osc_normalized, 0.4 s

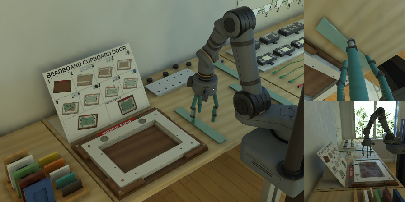R 430 86 822, 0 0 -100, -1 -100 0, 83. Base. Camera -551 1122 1906, 64 -50 -58, -62 -79 0

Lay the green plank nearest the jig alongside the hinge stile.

[0.001, 0.007, -0.158, -0.018, -0.002, 0.013, -0.29, 0.000, 0.000, 0.000]
